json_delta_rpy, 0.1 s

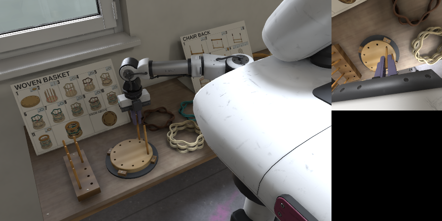R 761 110 140, 0 0 -100, -10 -100 0, 7. Base. Camera -59 389 813, 72 -36 -59, -47 -88 -5

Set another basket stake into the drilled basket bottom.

{"arm": {"position": {"x": -0.4, "y": 0.7, "z": -1.8}, "grip": 0.00}}
